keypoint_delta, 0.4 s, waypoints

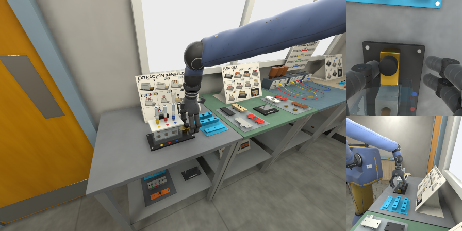R 80 412 492, 0 100 0, 38 0 -92, 65, tips 0 -47 177, 15 40 178, -15 41 178. Base. Head -1 34. Camera 1376, 0 57 82, 100 0 0

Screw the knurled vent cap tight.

R512501503506500485494500513t500511499i500501500m500500500 B500500500 E500500
